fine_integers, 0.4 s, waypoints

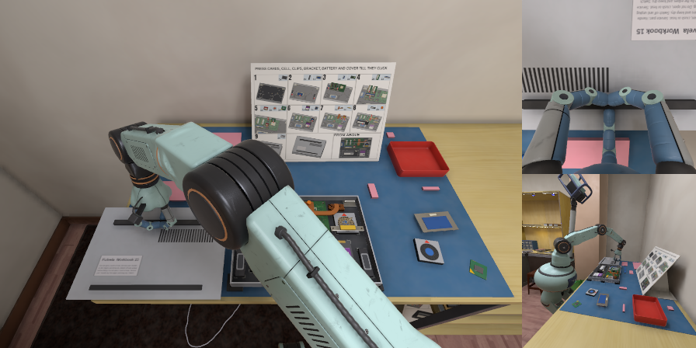R 363 477 24, -29 0 -96, 48 86 -15, 8, tips 0 -8 133, 6 2 132, -19 11 132. Base. Head 0 52. Camera 50 210 648, 62 0 -79, 0 -100 0
36297,47680,2404,-7449,-27623,1125,803,0,-795,13271,589,176,13230,-1879,1135,13235,0,0,0,-8,9076

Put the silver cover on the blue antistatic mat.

36297,47680,1804,-7584,-27557,1001,0,0,131,12502,-647,-395,12118,-383,231,12238,8,-6,-2,-11,9075
